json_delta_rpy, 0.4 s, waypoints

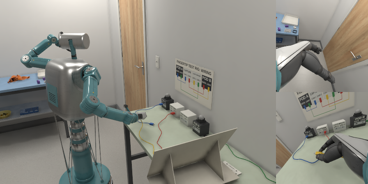R 295 -436 85, 46 73 -50, 85 -53 0, 2, tips 16 34 124, 16 59 125, 6 44 67. L 280 459 484, 72 -46 -52, -33 -88 33, 96, tips 15 12 123, 21 -106 124, 4 -106 125. Base. Camera -715 -1604 849, 61 71 -35, 75 -66 -4

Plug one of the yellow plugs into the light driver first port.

{"right": {"position": {"x": 54.2, "y": -55.1, "z": 34.5}, "rotation": {"roll": 0.1, "pitch": -0.1, "yaw": -17.5}, "grip": 0.00, "thumb": {"thumb_x": 2.2, "thumb_y": 19.2, "thumb_z": -7.2}, "index": {"index_x": 3.1, "index_y": -18.1, "index_z": -7.2}, "middle": {"middle_x": 0.0, "middle_y": 0.1, "middle_z": -0.5}}, "left": {"position": {"x": 0.2, "y": 0.2, "z": 0.5}, "rotation": {"roll": 0.2, "pitch": 0.1, "yaw": 0.0}}, "base": {"forward": -0.2, "left": -0.6, "turn_left": 0.0}}
